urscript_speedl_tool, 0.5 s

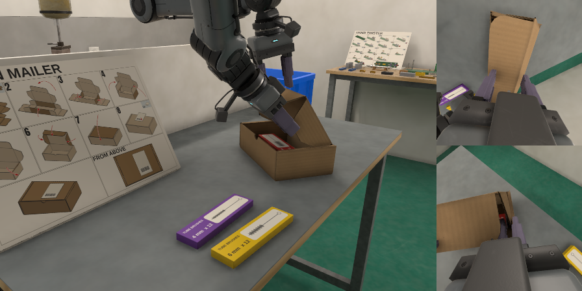R 159 224 746, 67 71 21, 28 1 -96, 16. L 142 151 852, 20 98 6, 94 -21 28, 56. Base. Camera 1099, 0 34 94, 100 -1 0

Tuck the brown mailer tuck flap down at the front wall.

speedl(in_tool([-0.037, 0.005, -0.003, 0.07, -0.30, 0.03]), a=5) # right
rq_move(212) # right
speedl(in_tool([0.000, 0.000, 0.000, 0.00, 0.00, 0.00]), a=5) # left
rq_move(103) # left
set_base([0.000, 0.000, 0.000])
